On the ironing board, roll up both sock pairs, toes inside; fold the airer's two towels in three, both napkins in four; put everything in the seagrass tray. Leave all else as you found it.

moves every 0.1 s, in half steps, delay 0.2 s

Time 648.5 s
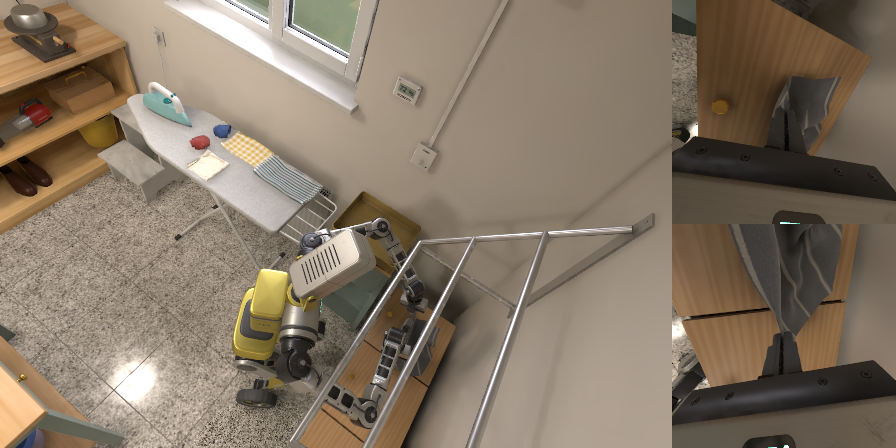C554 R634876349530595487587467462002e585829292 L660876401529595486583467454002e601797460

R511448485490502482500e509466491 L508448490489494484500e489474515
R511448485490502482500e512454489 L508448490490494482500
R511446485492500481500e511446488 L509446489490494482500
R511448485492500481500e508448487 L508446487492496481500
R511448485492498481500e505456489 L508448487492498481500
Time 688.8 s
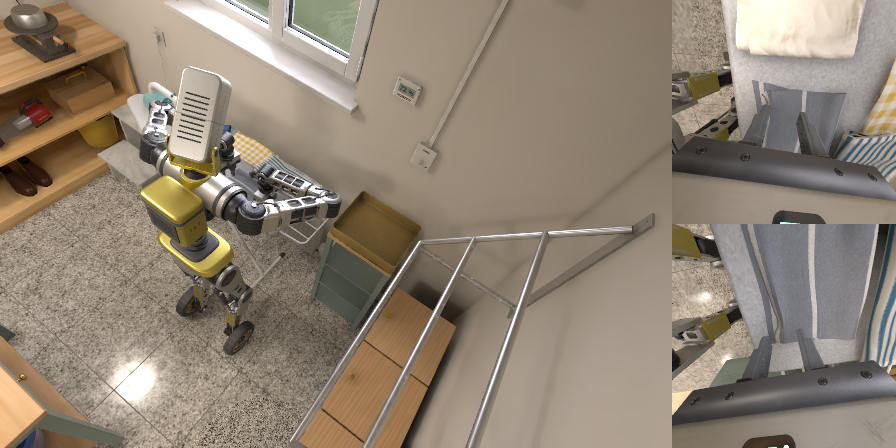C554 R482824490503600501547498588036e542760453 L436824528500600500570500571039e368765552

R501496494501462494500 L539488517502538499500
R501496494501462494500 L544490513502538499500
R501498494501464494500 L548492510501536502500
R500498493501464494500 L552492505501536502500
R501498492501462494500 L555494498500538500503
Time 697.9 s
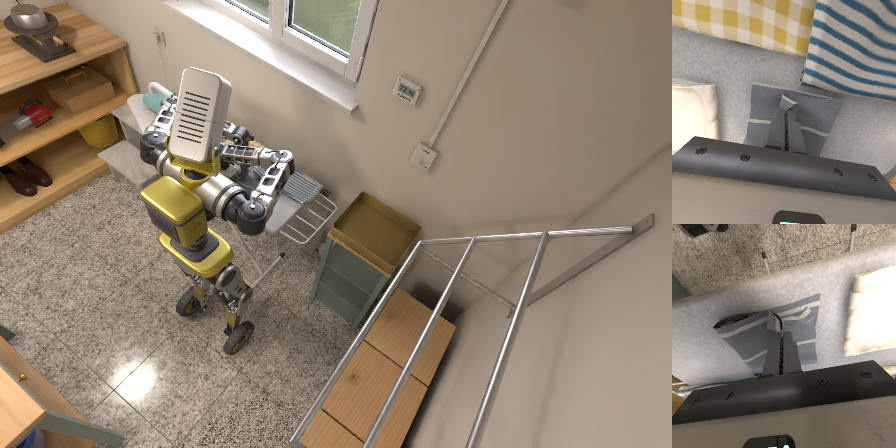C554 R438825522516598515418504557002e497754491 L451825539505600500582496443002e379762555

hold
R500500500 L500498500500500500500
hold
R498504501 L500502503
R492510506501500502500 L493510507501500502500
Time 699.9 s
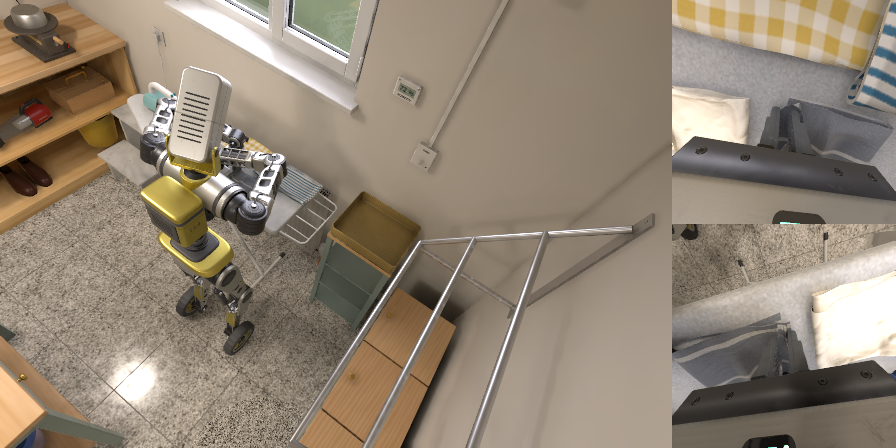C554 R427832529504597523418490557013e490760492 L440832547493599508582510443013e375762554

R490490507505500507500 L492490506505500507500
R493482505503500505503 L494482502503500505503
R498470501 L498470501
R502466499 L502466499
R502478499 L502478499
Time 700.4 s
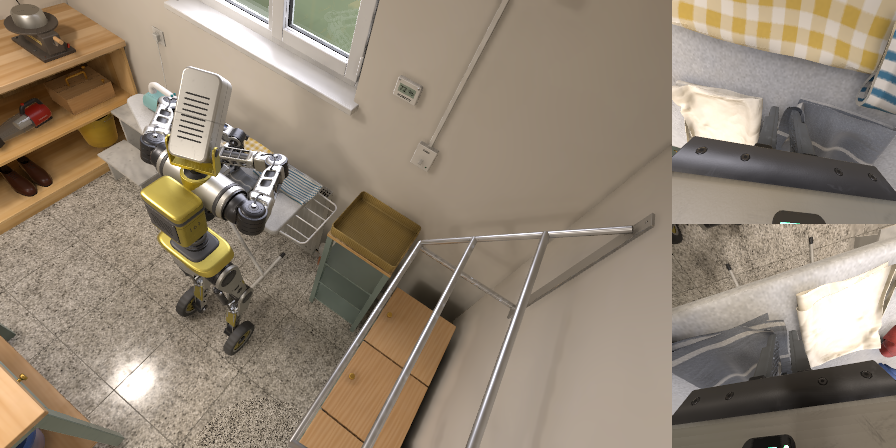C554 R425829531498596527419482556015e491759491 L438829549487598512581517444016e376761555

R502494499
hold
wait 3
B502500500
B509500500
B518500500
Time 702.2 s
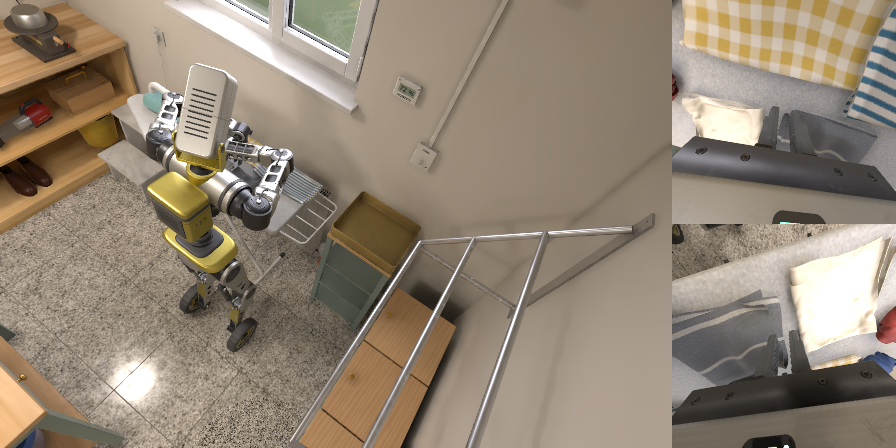C554 R429825536498596527419482556016e496757496 L442825554487598512581517444016e379759560

R511494492 L502492503
R523488484 L503484508
R534482479 L508480511499492498500
R542482476500502500500 L511480512497484500500
R549482476497512500500 L516478513497476500500
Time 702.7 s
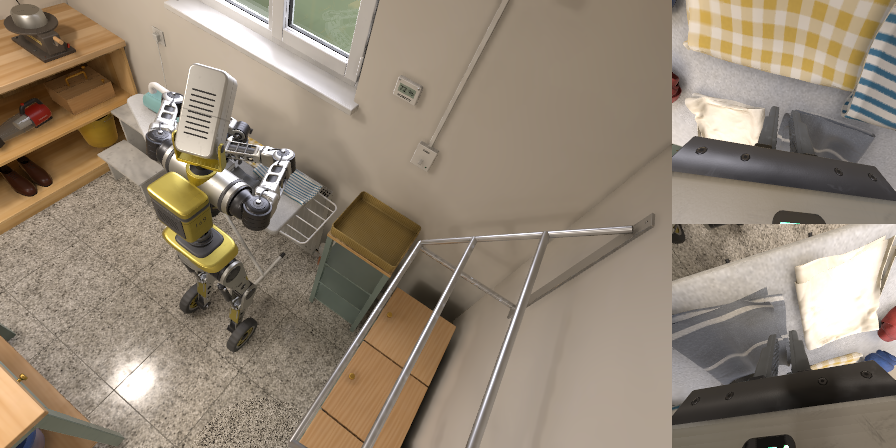C554 R431824534498596527419482556016e499756496 L442824554487598512581517444016e379758560

R556482475494522502505 L520478515496468498505
R563482475494530502500 L527480518495464496500
R569482474493534500506 L530482518496464498504
R576484476491536501500 L536484516496464498500
R580486478491536501505 L539486517496464498504
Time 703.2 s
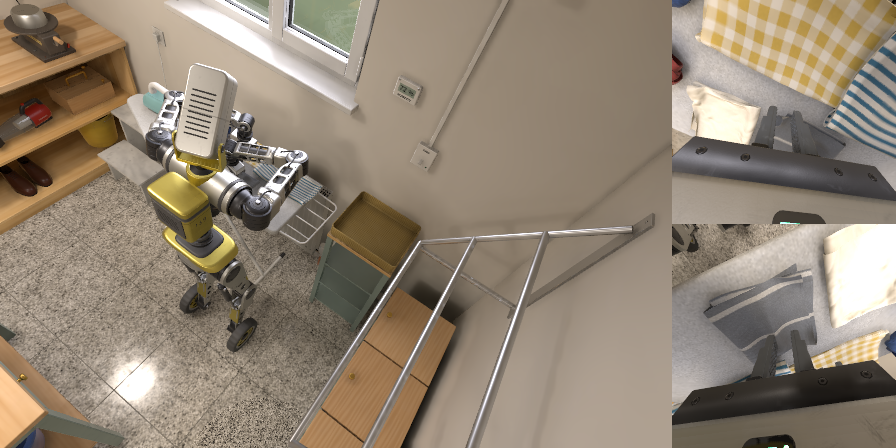C554 R445819528501597525428483567021e512752492 L447818558487599506592514464021e382757561

R585488482491536501500 L541490517495464496500
R587490485491536501504 L545492515495464496505
R592492489491538501500 L548496516496464498500
R594494491491536501504 L549496514496464498504
R594496495493536500500 L551498513496464498500
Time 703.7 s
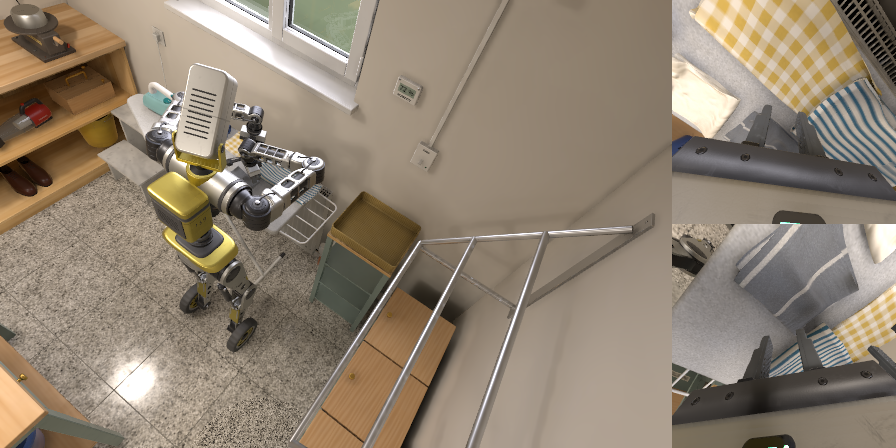C554 R466815522506598516454488588034e527750483 L457815563489599497599511496034e391757561

R593498501493536500505 L550502512495464496505
R592500506491536501500 L551506511495466496500
R593504511491536501504 L551506511496466498504
R591506515493536500500 L552508508496464498500
R587508520493536500505 L549510504498464497505
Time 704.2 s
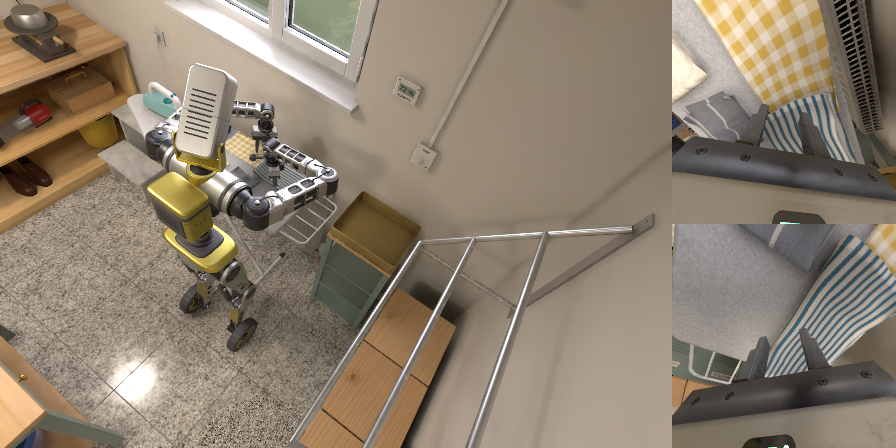C554 R491814522509599506486495599043e539749471 L471815566493599489596510528043e403759559

R580510524493536500500 L547512504497464495500
R576512528491536501504 L546512502495464496504
R569514532494536502500 L544514501496464498500
R564516536494536502500 L543516499496466498500
R555518537493536500500 L538516498496464498500
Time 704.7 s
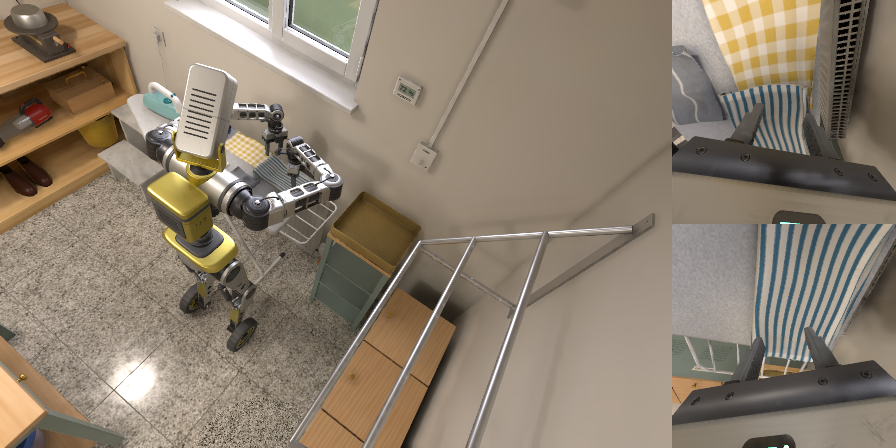C554 R514817528508600496520503598056e542750467 L483817568500599484581509557056e415760556

R546518538493536500500 L534516496495466496500
R539516539493534500500 L529514497498472497500
R534516538496528501500 L527514493498480497500
R524516534497516500500 L523512494499488498500
R518512529 L517512496
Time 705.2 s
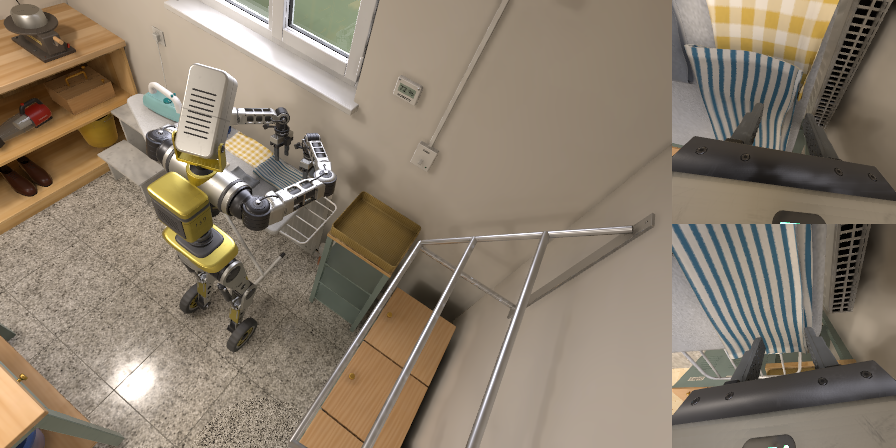C554 R527821537504599487550510586056e536754474 L493822567507598482560511579056e422763552

R510506518 L509506499
hold
hold
L500500500
R500502500 L500502500
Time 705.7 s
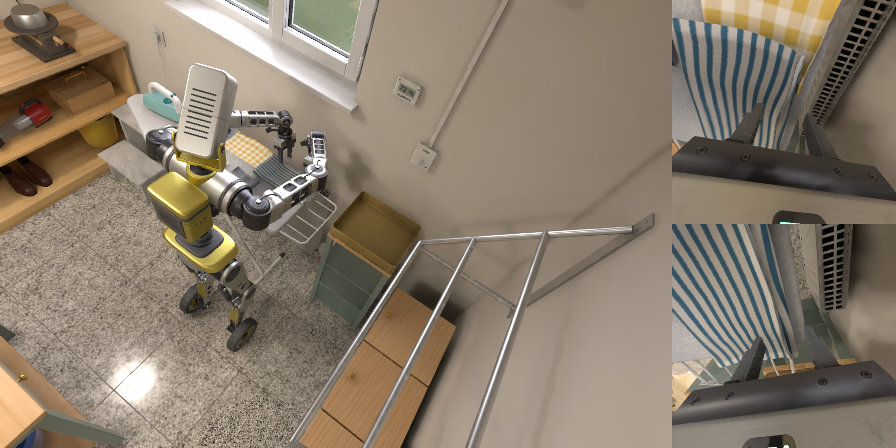C554 R531824543503599485556511582056e529756481 L497824566509598481556511582056e426763550

R502510499 L502510499
R500520497 L500520497
R500524497 L500524497
R499524498 L502524499
R500524497 L502524499
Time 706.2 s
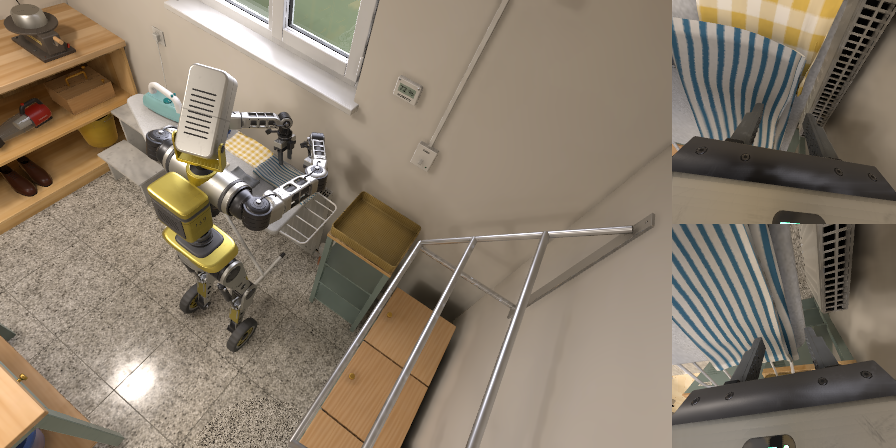C554 R531826543503599485556511582056e529757480 L497827566509598481556511582056e426764550

R500526497 L500524497
R502520499 L502518499
R500514500 L502512499
L500508500
R500504500500500500493 L500506500500500500493
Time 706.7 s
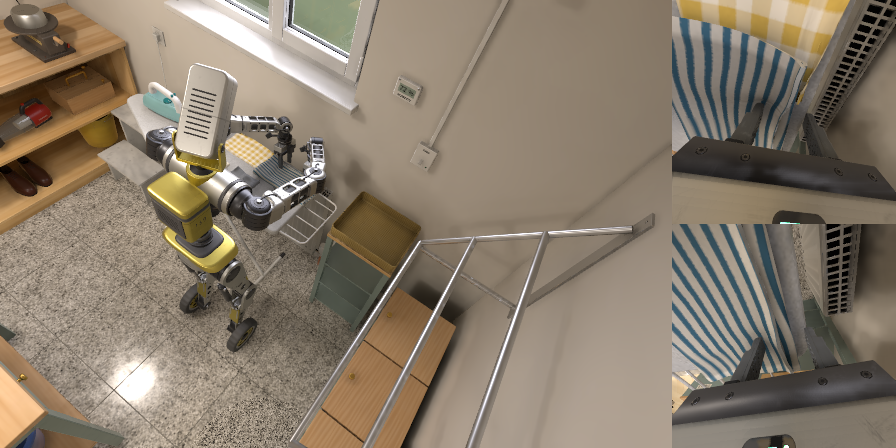C554 R532832543503599485556510582056e528760481 L498832565509598481556511582056e427767548

R498504497 L499504498
R497504495500500500493 L497504495500500500492
R495504493 L495504493500500500493
R495504493500500500493 L495504493
R495504493 L495502493500500500493
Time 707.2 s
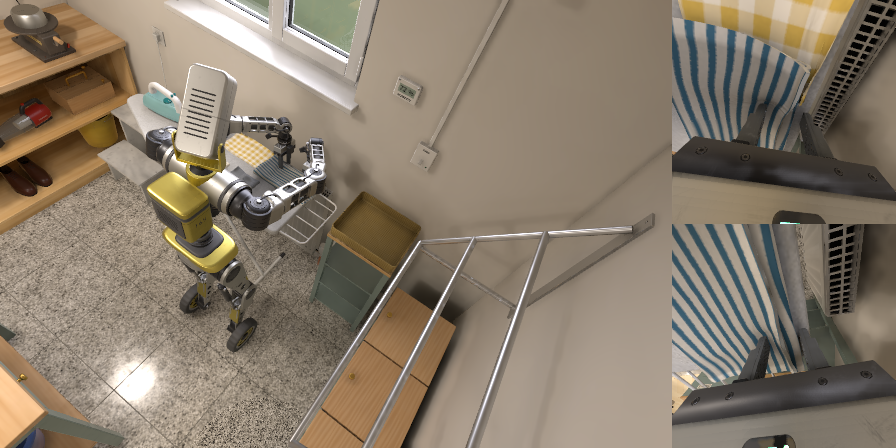C554 R531832542503599485556511582042e528760480 L497832565508598481556511582042e427767548

R495502493500500500493 L494504492
R494504492 L494504492500500500493
R494504492500502500493 L494504492
R494504492 L494504495500500500493
R496504491500500500493 L494504492
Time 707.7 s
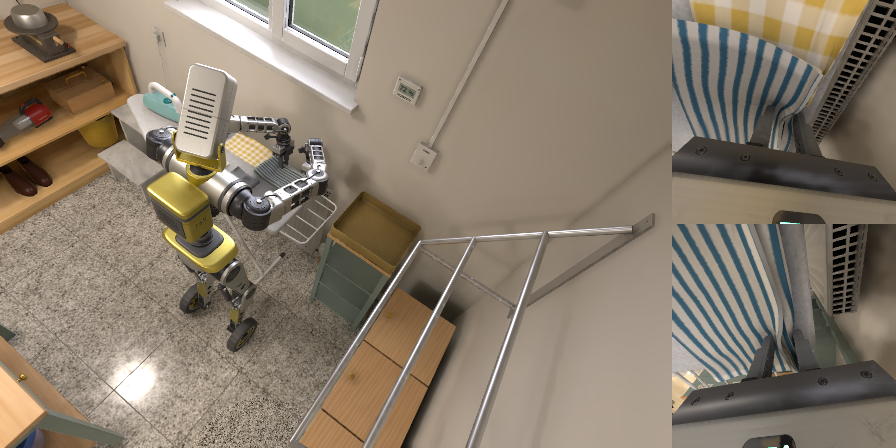C554 R530832540503599485556511582022e530760479 L496832563509598481556511582027e424768549

R496504491 L493504493500500500493
R496504491500500500492 L493504493
R496504491500500500492 L493504493500500503494
R497506492498500501495 L494504492500500503500
R497504495498500501495 L495506496500500500496
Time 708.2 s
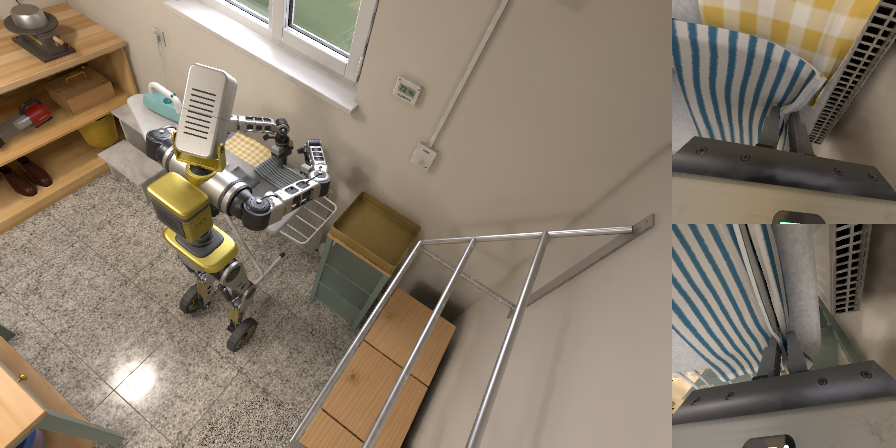C554 R529831539503599486557510582011e532760477 L495831561509598482557510582011e422768551

R497504495498500501495 L496506498
R499500496 L496500498
R499494496 L496496498500500503500
R499486496 L496488498500500503497
R498482497 L495484496498500501497
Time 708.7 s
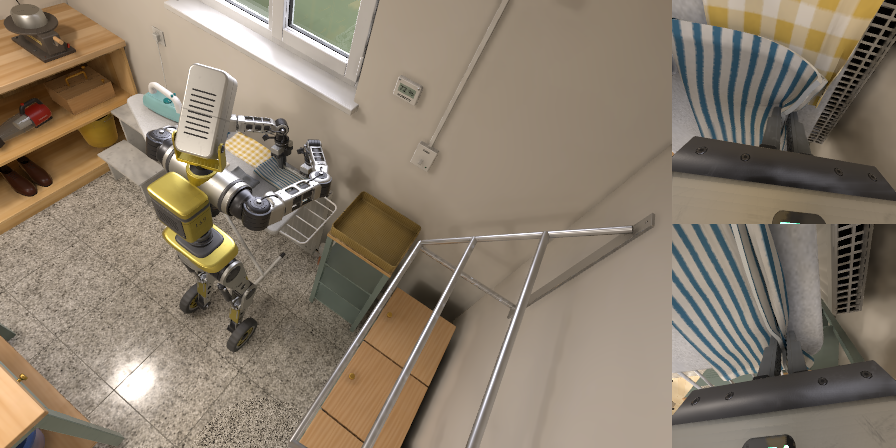C554 R528831538502599486557510582010e533759476 L495831561509598482557510582009e421768551

R499486498 L496488498500500500497
L500494500500500500497
L500498500500500500497
hold
hold
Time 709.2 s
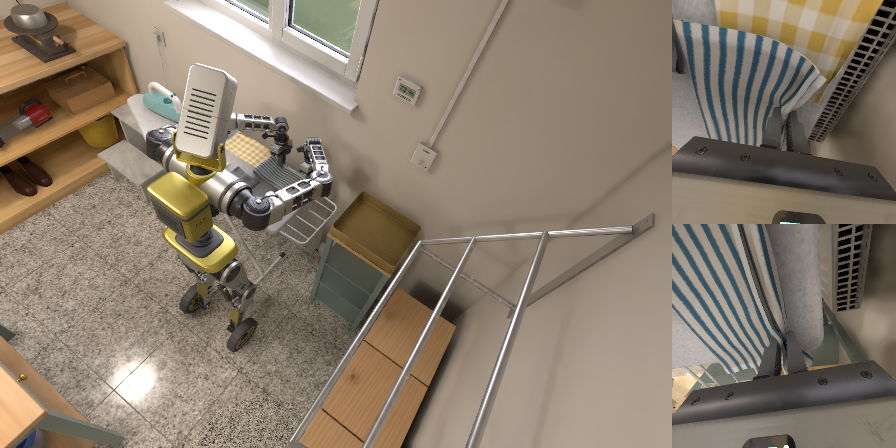C554 R528828537502599485557511582010e534758475 L494828560509598482556510582008e420767552

R498490497500500497500 L499490498
R495478493 L498478497502500499500
R494470492503500498500 L495468493503500498500
R493466490 L494466492503500498500
R494464487503500498500 L492464489503500498500
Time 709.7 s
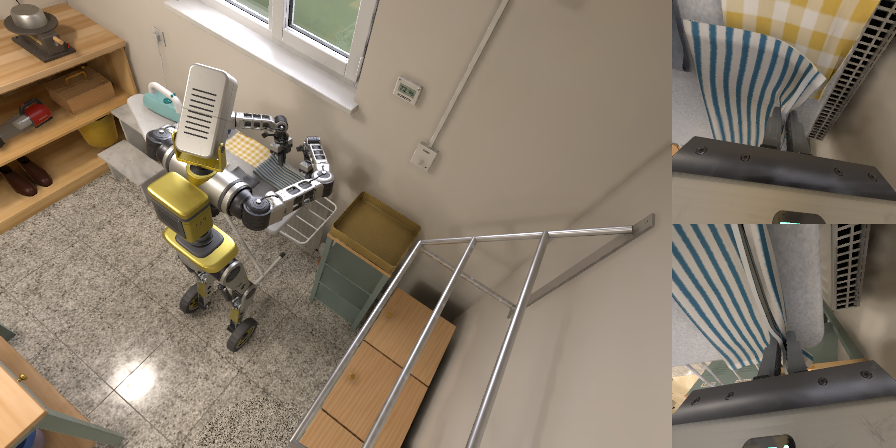C554 R527825537504599486557509582009e535756475 L494825560510598483557509582008e419766553

R491462487503500498500 L491462487503500498500
R489458484503500498500 L489460484503500498500
R485458479503500498500 L485458479503500498500
R483458475505500497500 L483460475503500498500
R482460474505500497500 L480460475505500497500
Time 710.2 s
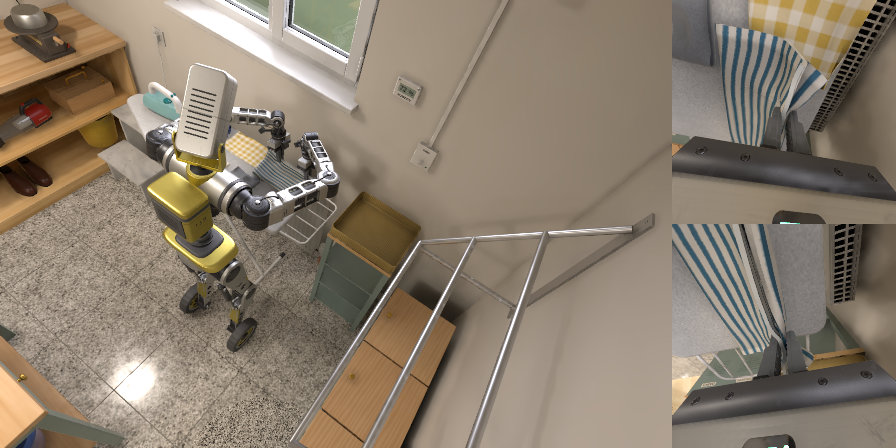C554 R525815533506599490557505582009e540751470 L491815556512598486557505582008e414762556

R479462470505500497500 L478462469505500497500
R477466467505500497500 L476466466507500495500
R475468464507500495500 L475470464507500495497
R474472462507500495500 L475472464507500495500
R475472464508500494500 L475472464508500494500
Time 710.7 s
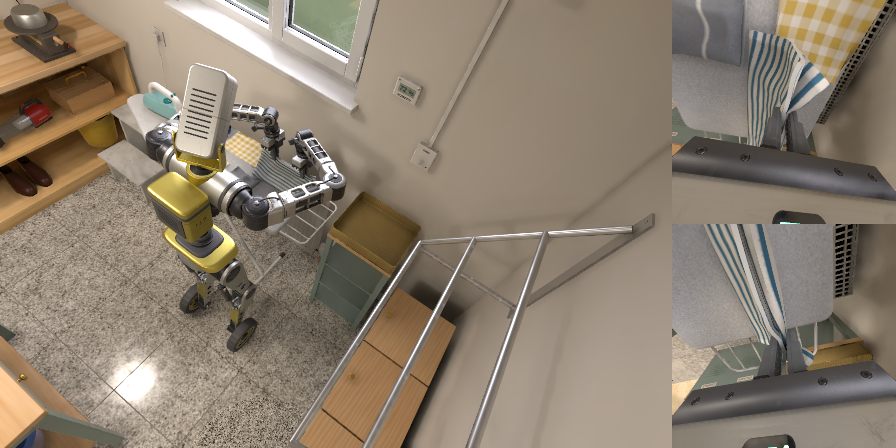C554 R519805525509599495557499582009e544746463 L486805548516598491557498582008e406759559

R476472466510500493500 L477472467510500493500
R481468472513500491500 L482468474513500491500
R486464480516500489500 L486464480516500489500e486472505
R494462492516500489500 L493462490518500487500e486472505
R499462498516500489500 L500462500516500489500
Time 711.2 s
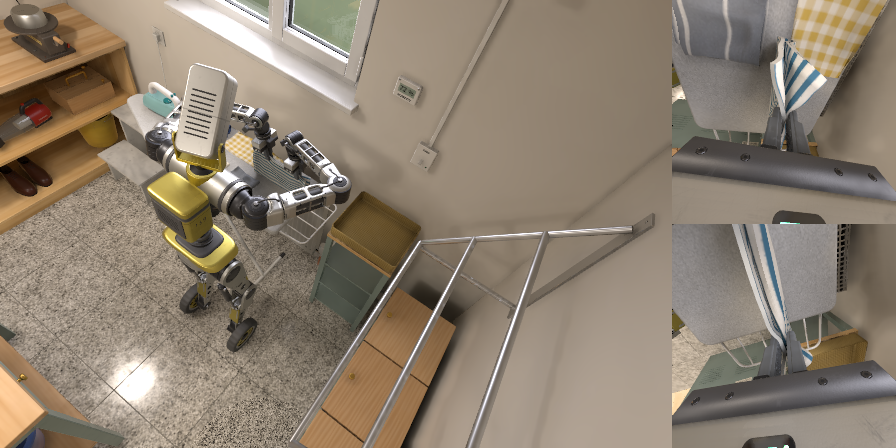C554 R513797516516599505556486581009e548741456 L480797540522597501556486582008e400756560

R503464505514500488500 L503464505516500491500
R505468507512500489500 L505468507514500492500
R506472508511500492500 L506472508511500492500
R506478508510500493500 L506476508510500493500
R503488505 L503486505507500495497
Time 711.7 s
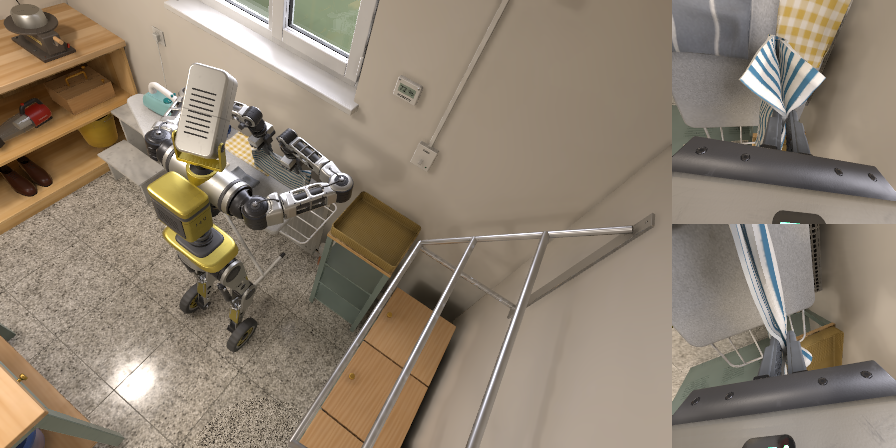C554 R513788517526595519554470579009e549736454 L480788540531594515554470579008e398750561

L501496502
hold
hold
hold
hold
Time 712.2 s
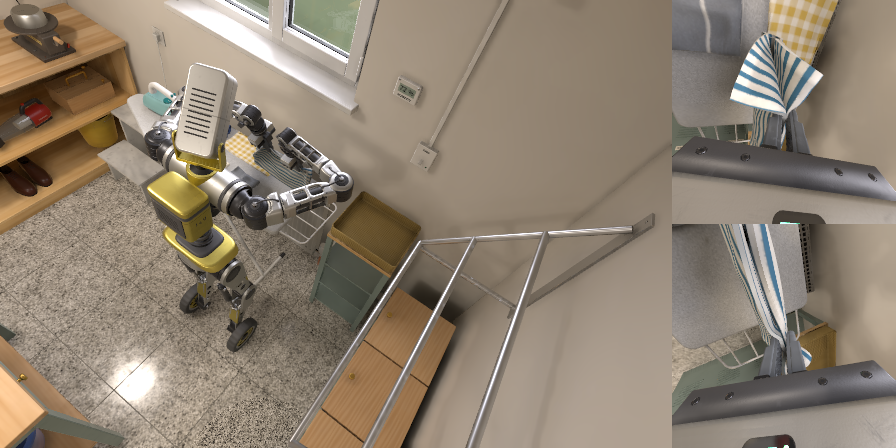C554 R514785517528594522553466577008e549735453 L481785541534592518553466578008e398748561

hold
hold
hold
hold
hold
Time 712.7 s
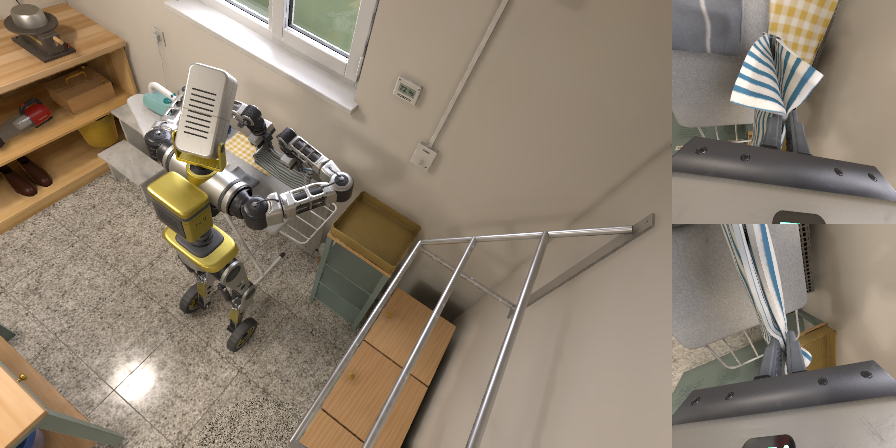C554 R514785517528594522553466577008e549735453 L481785541533593518553466578008e398748561

hold
hold
hold
hold
hold
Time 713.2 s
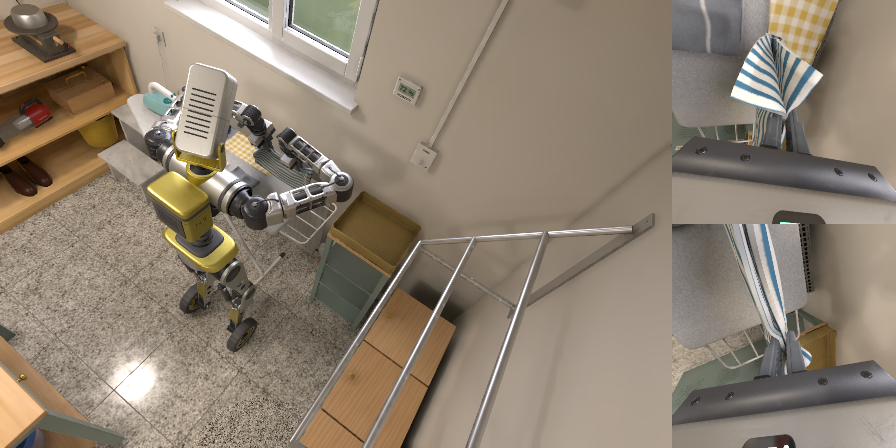C554 R514785517528594522553466578008e549735453 L481786541533593518553466578008e398748561

hold
B498500500
B490500500
R500498500 B477500500
B464500500
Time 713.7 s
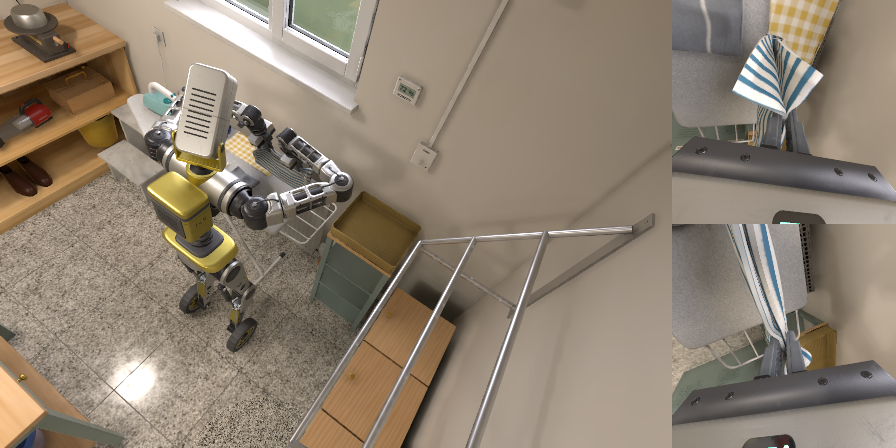C554 R514786517528594521553466578008e549735453 L480786540533593518553466578008e398748561

B453500500
B445500500
B439500500
B436500500
B435500500
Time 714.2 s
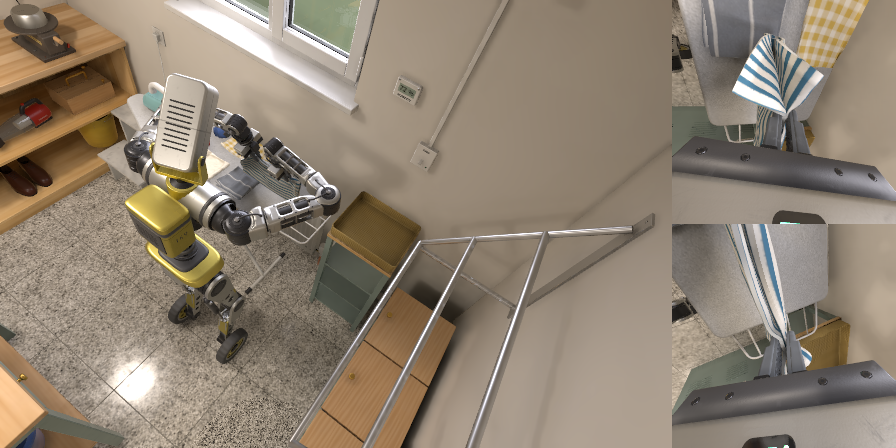C554 R501785499528594521553466578008e537735437 L468786522533593518553466578008e387748545

B437500500
B441500500
B449500500
B458500500
B469500500
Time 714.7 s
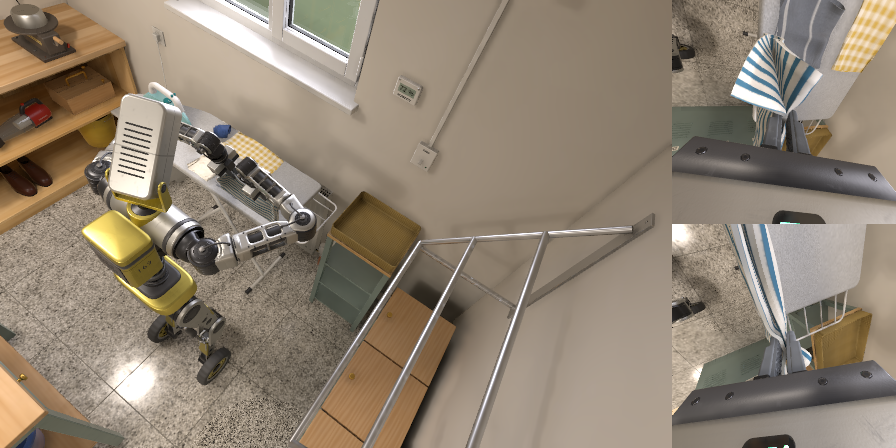C554 R482785471528593522553466577008e518735409 L449785494534592518553466578008e368748517

B482500500
B494500499
B500500494
B501500486
B500500476
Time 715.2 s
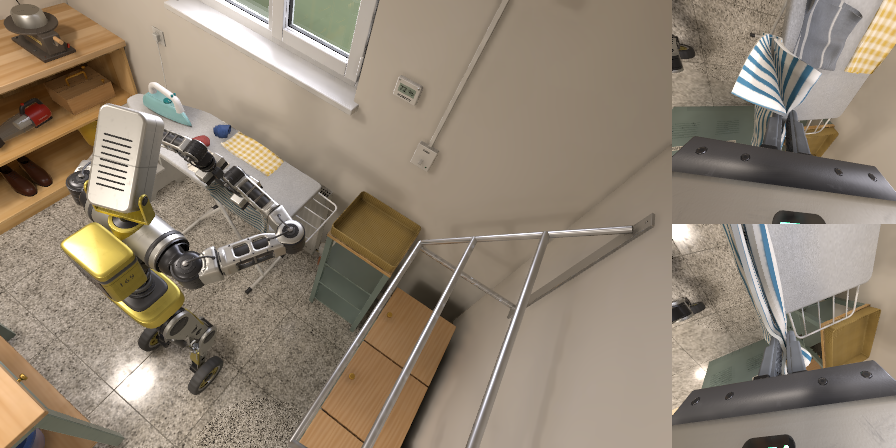C554 R476785461528593522553466577008e510735397 L442785485534592518553466577008e360748505

B499500468
L502500499500502500500 B499500460
R502500499 B500500452
B500500444
L502500499 B500500437
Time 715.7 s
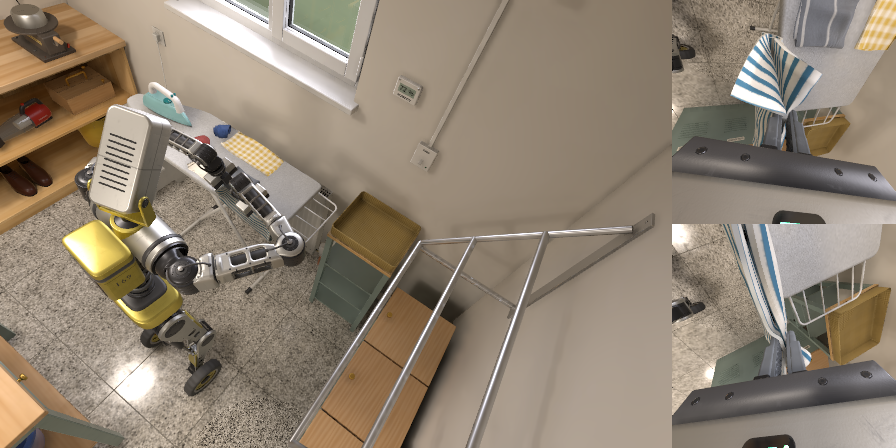C554 R483785452530594518562466571008e510735386 L453786478535593514562466571008e371748508

R500500497 B500500432
B500500427
R500500500500502500500 B500500423
R500500500 B500500420
B500500418
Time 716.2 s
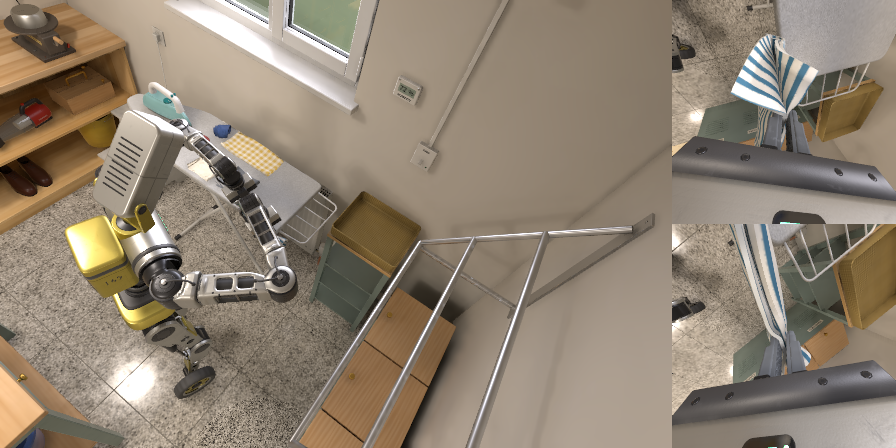C554 R496785426534593510577466554008e506735357 L473786460538593505577466554008e399748509

B500500417
B500500416
B500500417
B500500419
B500500421
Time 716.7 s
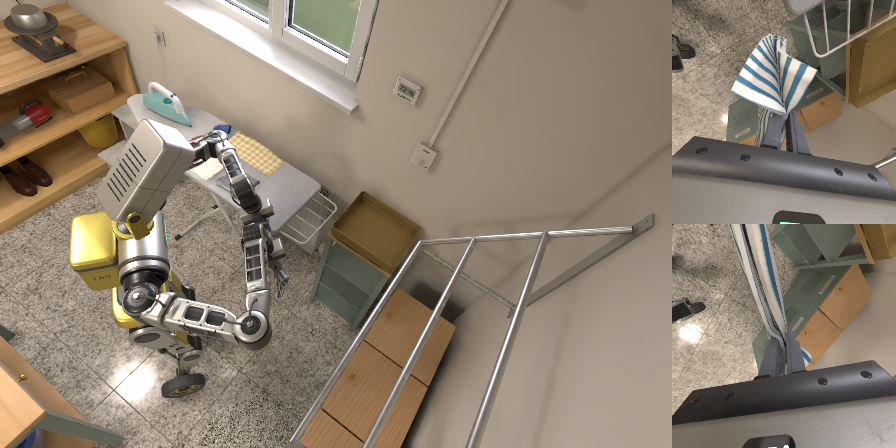C554 R502785392535594500590466527008e491735324 L490786432537593493590466528008e435748500

B500500425
B500500430
B500500435
B500500441
B500500449
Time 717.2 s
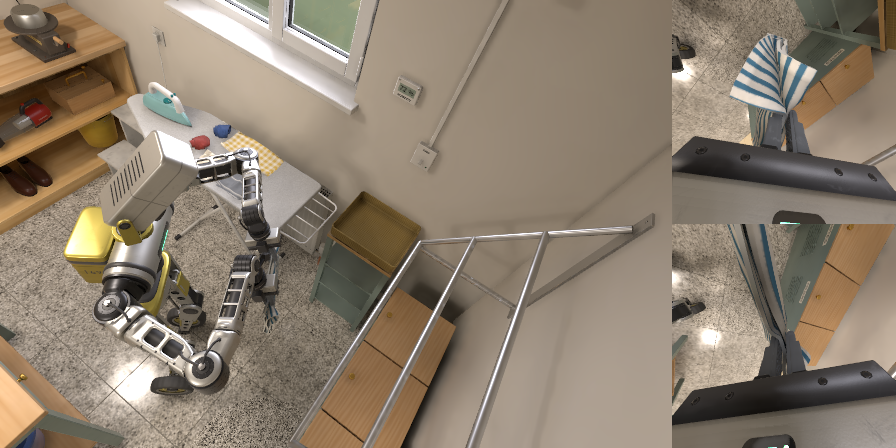C554 R499785361534594490594466502008e469735298 L498786402534593483594466502008e464748483

B500500456
B500500464
R501500502 B500500473
L500500503 B500500482
B500500491
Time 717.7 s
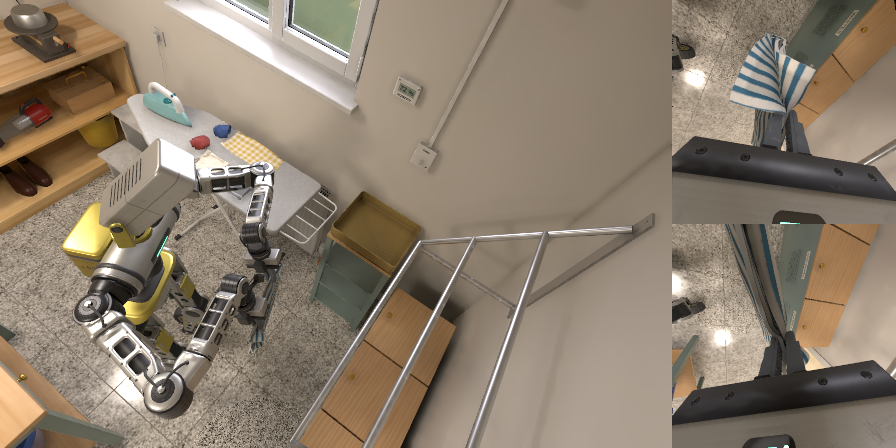C554 R492785343532594484593466486008e451735285 L499786384531593478593466486008e480748468

R500500503500500500500 B502500500
B508500512
L501500502 B517500524
B526501536
L504502502 B534501546
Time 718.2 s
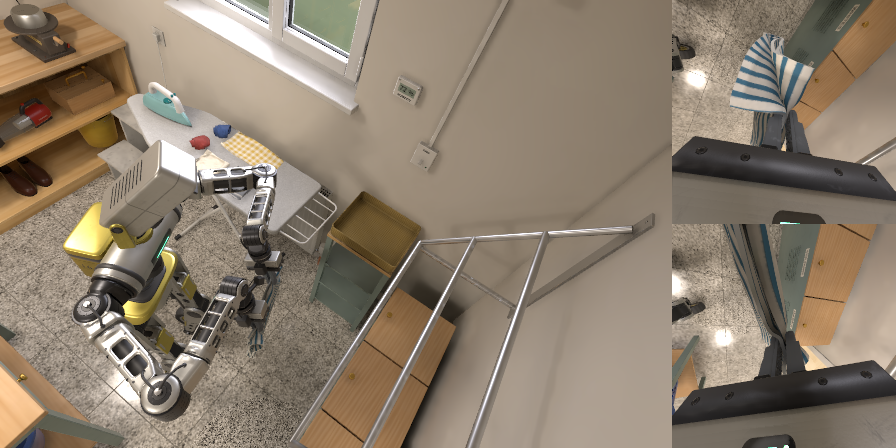C554 R494785343532593484593466486008e450735284 L500785383531592477593466486008e483748466

R504500502 B541502555
B546503564
L502500503 B551503571
R500500503500498500500 L501500504500498500500 B554504576
B556504578
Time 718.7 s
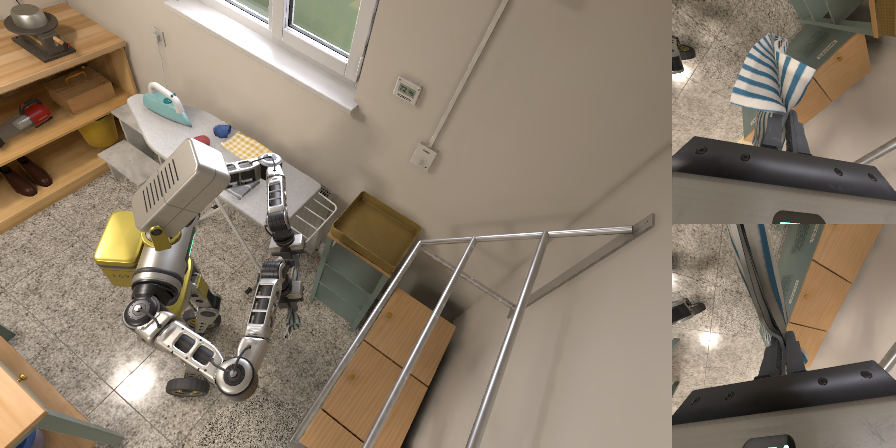C554 R522785363534594491594466504008e486735295 L520786404534592484594466504008e486748480

B557504580
B557504579
B555504577
B552504572
B548503566
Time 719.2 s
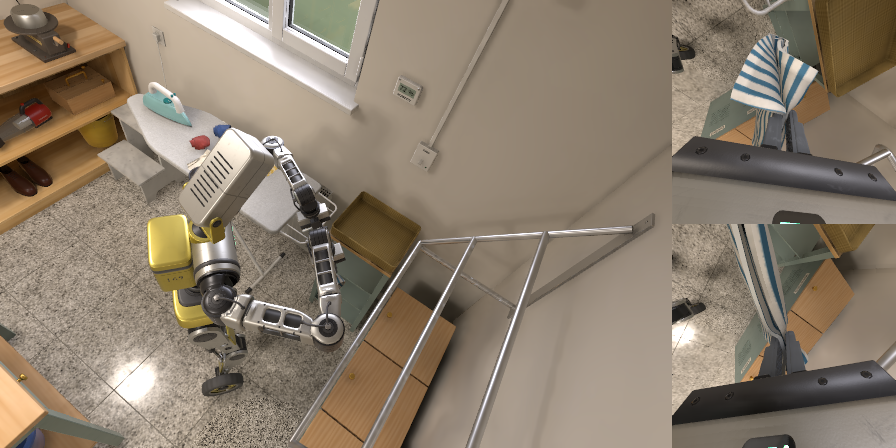C554 R554785402535594501589466531008e539735326 L540786440538593495589466531008e486748503

B542502559
B535502550
L499498498 B528501539
R499498498 L499498498 B520501528
B512500516
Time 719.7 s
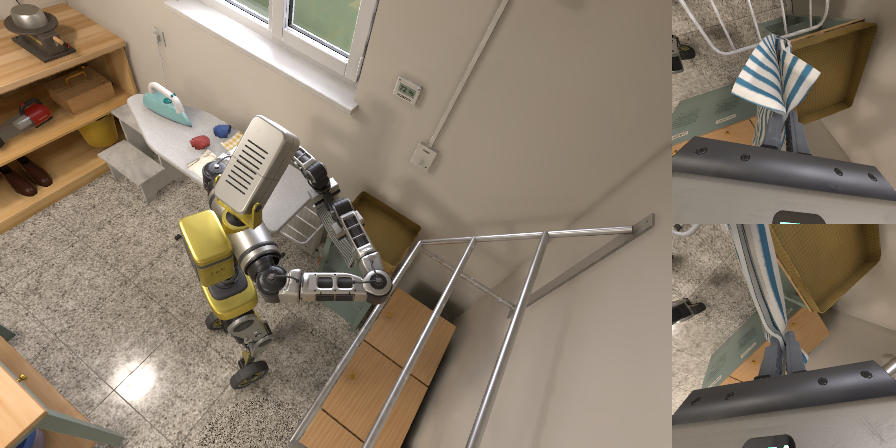C554 R570786436534594509580466550008e574735361 L548786471538593503580466550008e481748521

R501498494 L499498496
hold
hold
R498500501
hold
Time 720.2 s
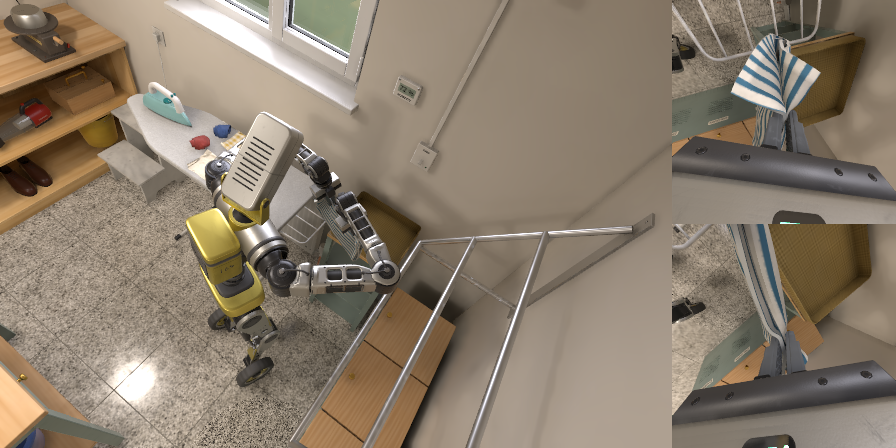C554 R572785442534594511578466553008e581735370 L549785476538592505578466553008e480748525

hold
L500500500
hold
hold
hold
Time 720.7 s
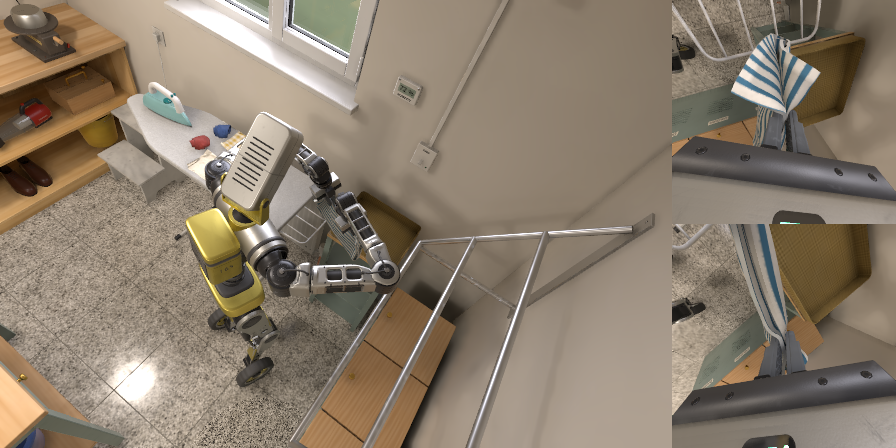C554 R572785442534594511578466553008e581735370 L549785476538592505578466553008e480748525

hold
hold
hold
hold
hold
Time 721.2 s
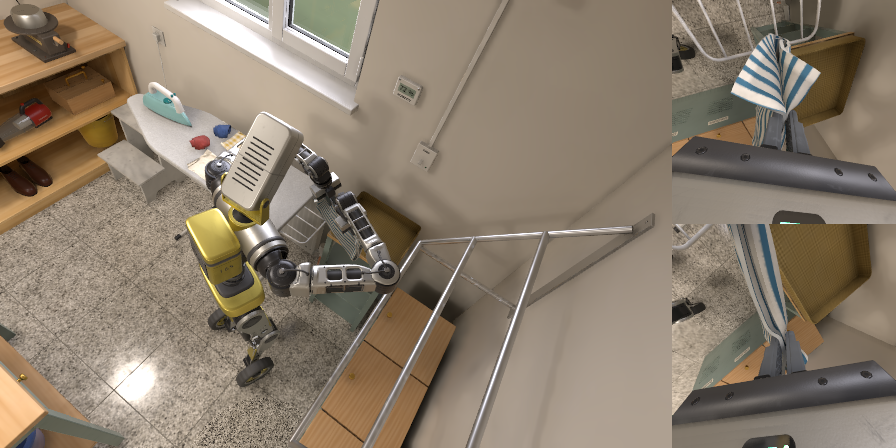C554 R572785442534594510578466553008e581735370 L549786476538593505578466553008e480748525

hold
hold
hold
hold
hold
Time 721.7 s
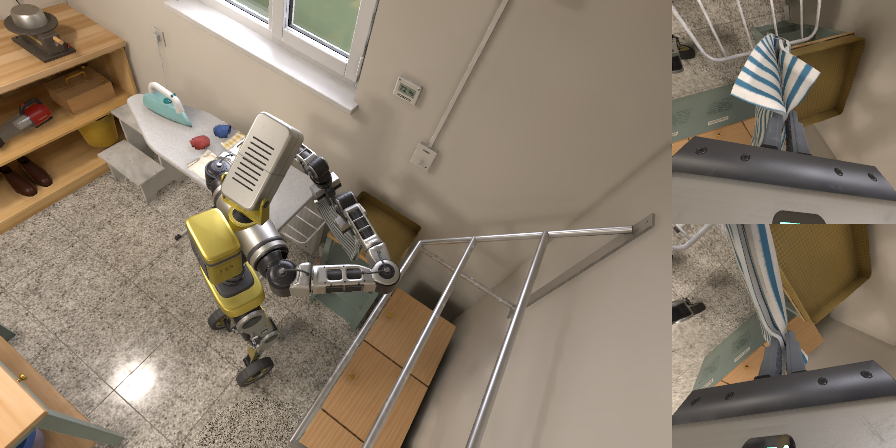C554 R572785442534594510578466553008e581735370 L549786476538593505578466553008e480748525

hold
hold
hold
hold
hold
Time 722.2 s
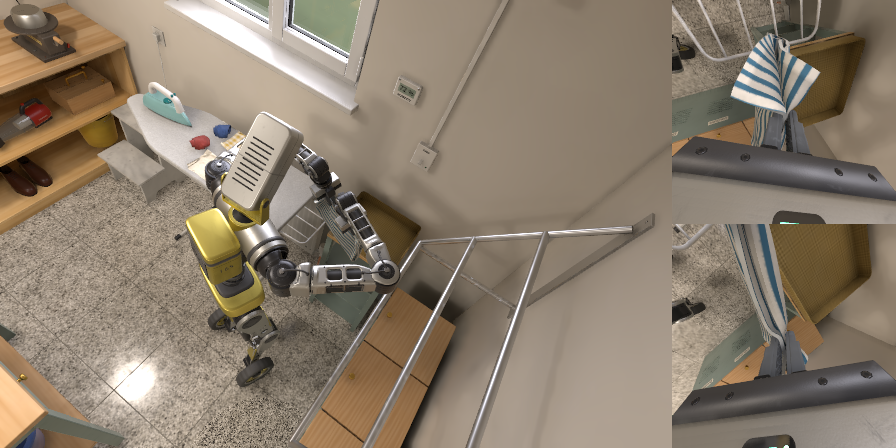C554 R572785442534594510578466553008e581735370 L549786476538593505578466553008e480748525

hold
hold
hold
hold
hold
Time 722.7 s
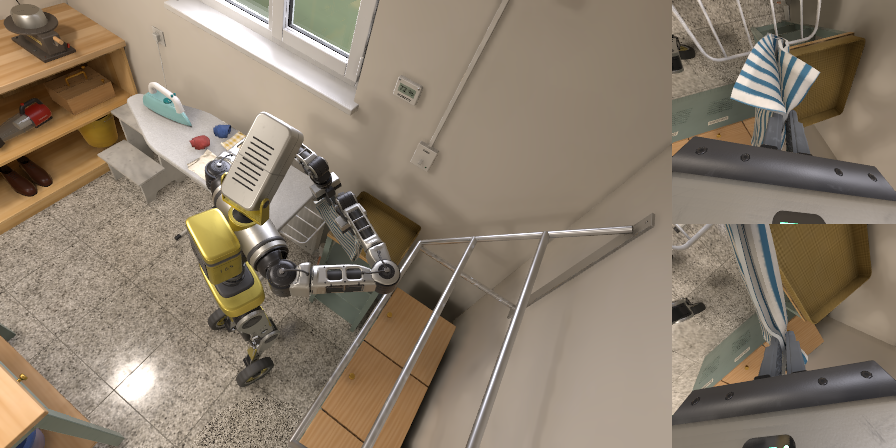C554 R572785442534594510578466553008e581735370 L549786476538593505578466553008e480748525

R512500506502498499500 L508500504502498499500
R524500513500496497500 L519500509502496499500
R533502519502494496500 L528500515502494496500
R537502521502494496500 L530502518502494496500
R542502525504492495500 L533504519502492496500
